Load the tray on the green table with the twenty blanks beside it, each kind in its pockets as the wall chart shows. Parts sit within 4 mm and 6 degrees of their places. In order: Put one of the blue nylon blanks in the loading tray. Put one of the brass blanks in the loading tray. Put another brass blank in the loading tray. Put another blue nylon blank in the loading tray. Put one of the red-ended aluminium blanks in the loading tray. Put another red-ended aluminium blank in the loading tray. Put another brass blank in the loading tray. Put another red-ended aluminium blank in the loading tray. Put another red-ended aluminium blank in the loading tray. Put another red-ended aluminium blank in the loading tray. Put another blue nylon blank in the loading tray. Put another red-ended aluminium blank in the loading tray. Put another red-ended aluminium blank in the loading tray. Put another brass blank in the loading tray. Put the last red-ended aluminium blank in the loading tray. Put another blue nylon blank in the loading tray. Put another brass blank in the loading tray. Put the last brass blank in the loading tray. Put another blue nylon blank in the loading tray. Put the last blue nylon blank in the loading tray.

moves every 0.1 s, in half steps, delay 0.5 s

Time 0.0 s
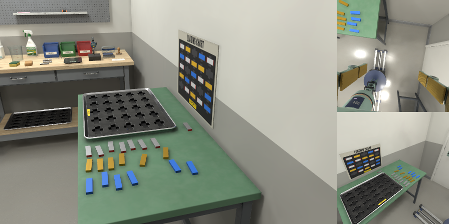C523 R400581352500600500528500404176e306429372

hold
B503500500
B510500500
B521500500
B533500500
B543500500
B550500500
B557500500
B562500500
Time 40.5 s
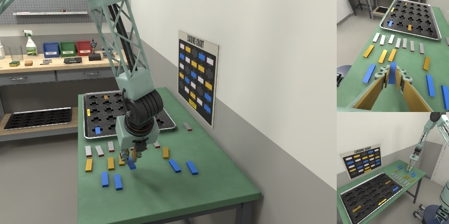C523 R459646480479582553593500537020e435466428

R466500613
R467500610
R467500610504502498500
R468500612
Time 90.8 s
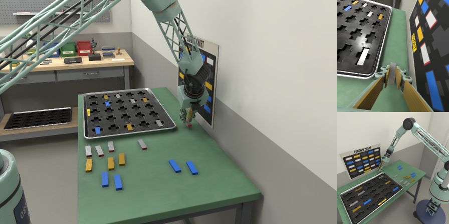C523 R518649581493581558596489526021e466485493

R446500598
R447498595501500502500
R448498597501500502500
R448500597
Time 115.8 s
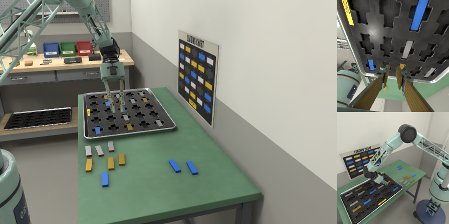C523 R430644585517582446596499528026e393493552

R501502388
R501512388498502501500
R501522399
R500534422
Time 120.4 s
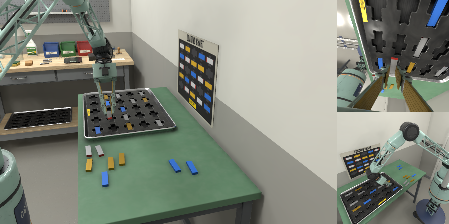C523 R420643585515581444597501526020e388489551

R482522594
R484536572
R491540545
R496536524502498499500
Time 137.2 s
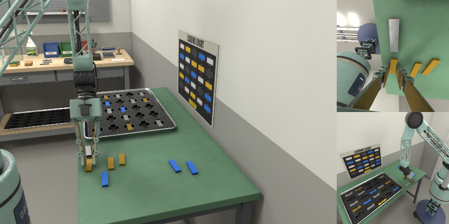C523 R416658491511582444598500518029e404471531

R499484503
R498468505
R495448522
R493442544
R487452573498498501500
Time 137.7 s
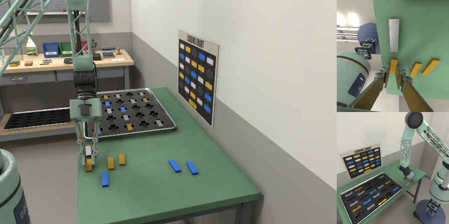C523 R416658491510582444598500518021e404471531

R484472595
R481490610
R481498614498498501500
R482502616
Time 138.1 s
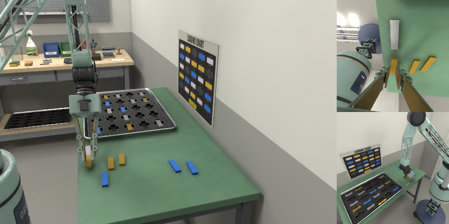C523 R416652493511582444598500518021e401465527

R479502615
R480504613503498501500
R481504614503496501500
R481502614
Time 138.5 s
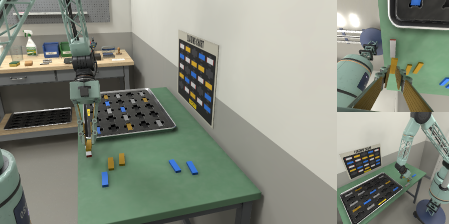C523 R412645511511582444598500519021e392462527

R482502616502498499500
R481502614502498499500
R481504614
R481504614504496500500
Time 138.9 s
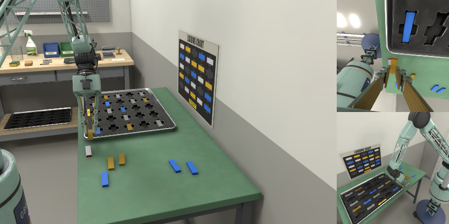C523 R407645538512581443598500521021e384470537

R481504614
R480504613
R481504614502496499500
R482504616
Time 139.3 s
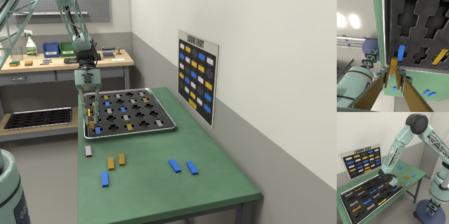C523 R403644561513581443597500523021e379479546

R481504614
R481506614503498501500
R481510610503496501500
R485522592
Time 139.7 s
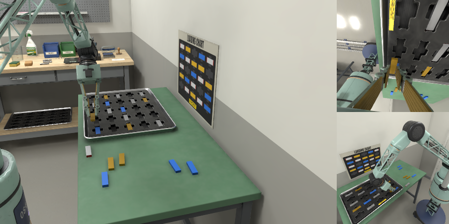C523 R399644582514582444597500524021e375487552

R491532567
R494534538
R497528517
R500516504
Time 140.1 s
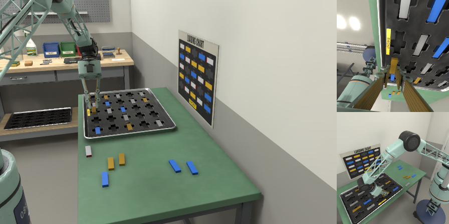C523 R395644606514581443597501526021e372503562

hold
R500500500
hold
hold
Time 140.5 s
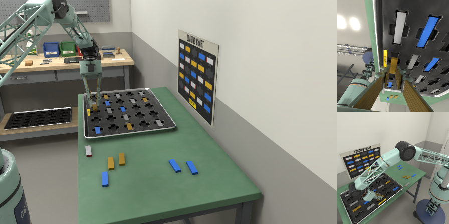C523 R392649621515581444596501527021e370518569

hold
R500508500
R500516500
R500526500
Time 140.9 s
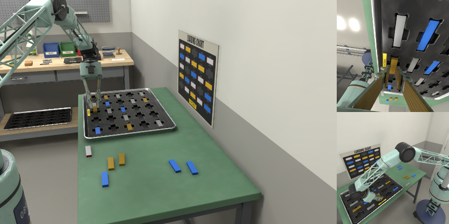C523 R392651621515582445596500527021e369518569

R500530500
R500522500
R500508500502498499500
hold
hold
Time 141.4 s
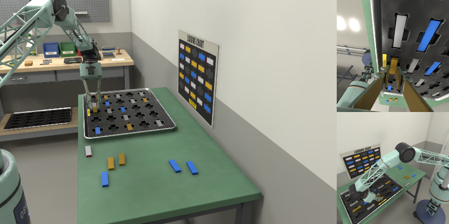C523 R392653621515582445596500527021e369520569

R500500500498500501510
R500500500498500501505
hold
hold
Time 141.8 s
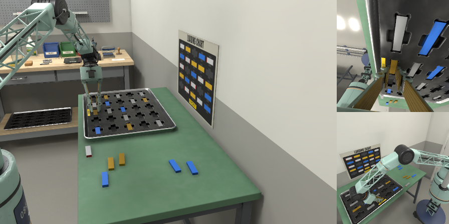C523 R392657621516582445596500528021e369522570

R500500500500502500497
hold
R500498500500500500500
R500484500
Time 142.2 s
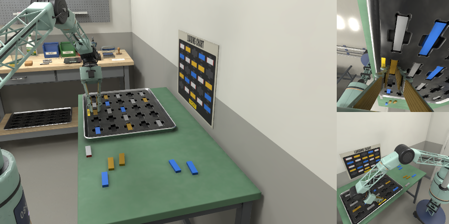C523 R392657621516582445596500528030e369522570

R501466497
R503448483
R505444464
R509456433
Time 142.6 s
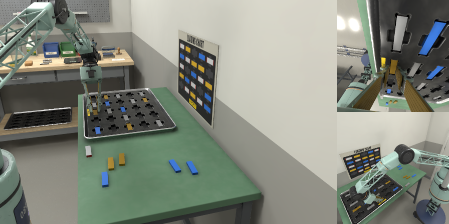C523 R392657621515582445596500527025e369522570

R514476406
R517490389
R517494389498498501500
R517498389
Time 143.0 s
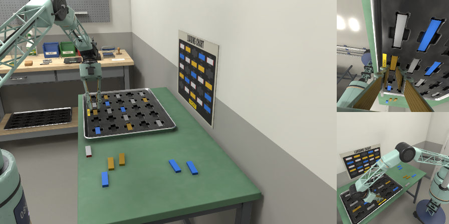C523 R392651620516582445596500528025e369517568

R517498389
R516498387
R516498387
R517500389
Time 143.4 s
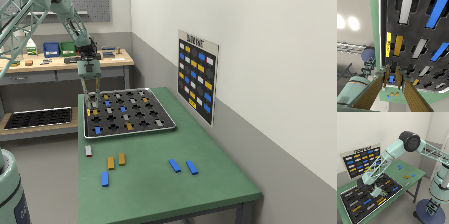C523 R395645600516582446596500528025e372495557

R517500389497500499500
R517498389
R517498389
R518498388498500501500
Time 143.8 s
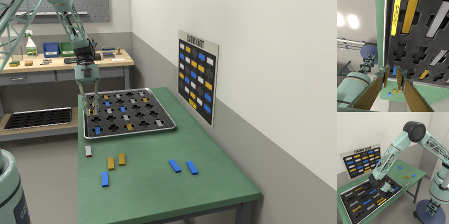C523 R399645579517582446596500529025e374484550

R517500389
R517504389
R517512394
R513524413496498500500
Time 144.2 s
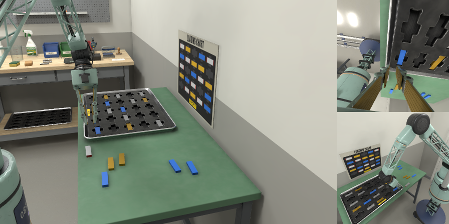C523 R403645553517582446596499529025e378472540

R508534440
R506534468
R504524485
R500512496500500500500
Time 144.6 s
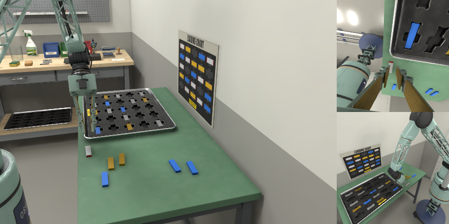C523 R406645533517583446596499530025e382466534

hold
hold
R500512500500500500504
R500522500
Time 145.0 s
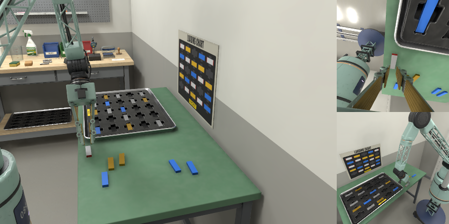C523 R409652519517582445595500531025e386469535

R500526500
R498520501
R500512500
hold
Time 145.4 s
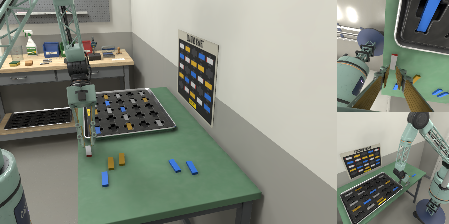C523 R408653518518582445595500531025e386469536

R500500500
hold
hold
hold
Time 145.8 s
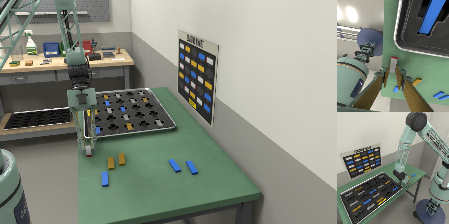C523 R408657518517582445595500530025e387473539

R500500500500500500481
hold
hold
hold
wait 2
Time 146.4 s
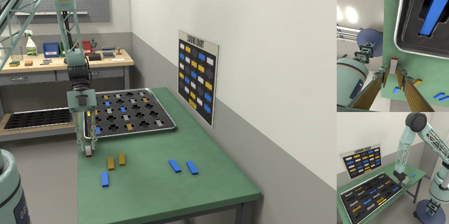C523 R408658518518582445595500531029e387474539

R500492500
R500480500
R500462509
R497448526
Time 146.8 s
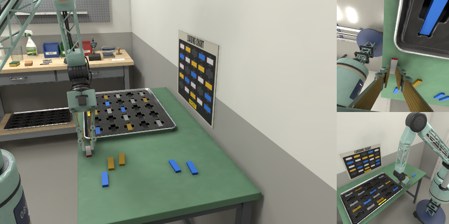C523 R408658518518582445595500531020e387474539

R494446552
R492460575497502499500
R491478594
R491492603498502501500
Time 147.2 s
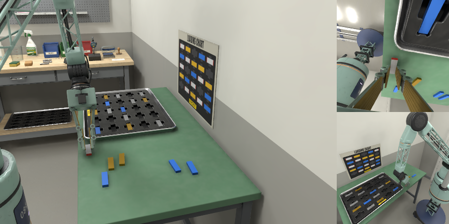C523 R408654519518582446595500531020e386470536

R491500605
R491504605
R490504605502502499500
R490502605
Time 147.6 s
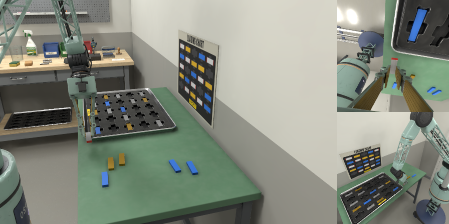C523 R407645530517582446595500530020e383466533

R491502603
R491504603
R491506605
R490508605502502499500
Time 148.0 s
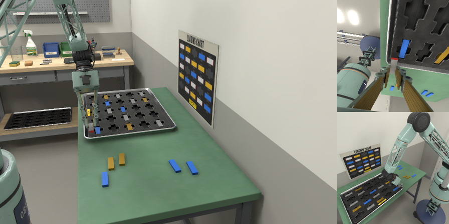C523 R404645555516581444596500529020e379475542

R491516594
R493528572
R496534546
R498530523
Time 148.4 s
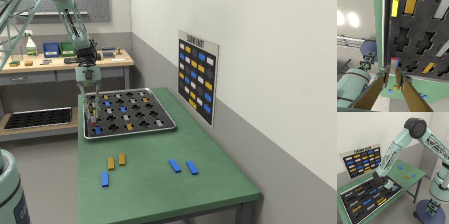C523 R402645576516581444596500528020e376484550

R499520507
hold
hold
R500500500
